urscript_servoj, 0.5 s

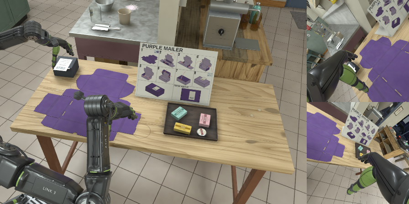R joints 41 74 1 117 78 -102 27, 396 -400 278, 0 0 -100, 100 0 0, 96, tips 15 -12 123, 21 106 124, 4 106 125, -13 107 122, -28 104 102. L joints 93 24 -68 86 59 -93 55, 583 85 267, 0 0 -100, -100 0 0, 96, tips 15 12 123, 21 -106 124, 4 -106 125, -13 -107 122, -28 -104 102. Torso joints 364. Base. Camera -110 -840 1051, 62 36 -70, 54 -84 5
servoj([0.7191, 1.2837, 0.0227, 2.0503, 1.3588, -1.7884, 0.4640]) # right
rq_move(0) # right
set_thumb([0.015, -0.012, 0.123]) # right
set_index([0.021, 0.106, 0.124]) # right
set_middle([0.004, 0.106, 0.125]) # right
set_ring([-0.013, 0.107, 0.122]) # right
set_little([-0.028, 0.104, 0.102]) # right
servoj([1.6300, 0.4205, -1.1924, 1.4968, 1.0330, -1.6318, 0.9563]) # left
rq_move(0) # left
set_thumb([0.015, 0.012, 0.123]) # left
set_index([0.021, -0.106, 0.124]) # left
set_middle([0.004, -0.106, 0.125]) # left
set_ring([-0.013, -0.107, 0.122]) # left
set_little([-0.028, -0.104, 0.102]) # left
set_torso([0.364])
set_base([0.000, 0.000, 0.0000])

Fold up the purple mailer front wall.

servoj([0.7292, 1.2827, 0.0160, 2.0572, 1.3595, -1.7930, 0.4713]) # right
servoj([1.6288, 0.4278, -1.1901, 1.5035, 1.0349, -1.6320, 0.9559]) # left
set_base([0.049, -0.119, 0.1749])
